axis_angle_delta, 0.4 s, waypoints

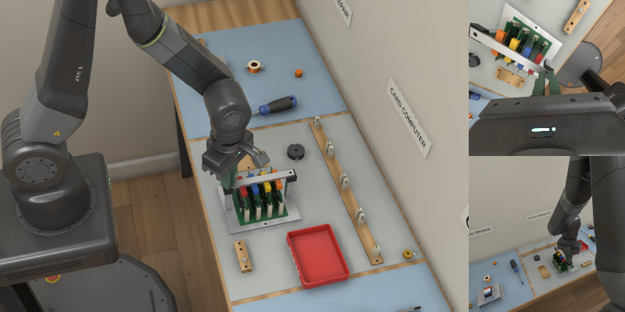R 424 -48 111, 0 0 -100, -79 -61 0, 8. Base. Camera 255 -790 1121, 15 62 -77, 97 -24 0

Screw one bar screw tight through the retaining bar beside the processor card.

position: 0.0 -0.1 0.0; rotation: 0.00 0.00 -1.00 52.0; gripper: 0.0
base: 0.0 0.0 0.0
